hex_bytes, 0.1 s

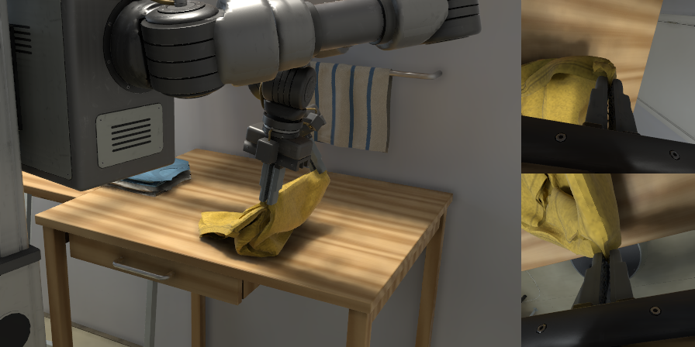R 25 392 1090, -13 99 9, 82 16 -55, 6. L 127 393 1268, 50 84 -21, 70 -53 -48, 4. Base. Camera 524, 1 31 95, 100 -3 0

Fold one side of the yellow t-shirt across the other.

81288A8488127FE81AEFB7FB8258897C880A7F2FDC800800800
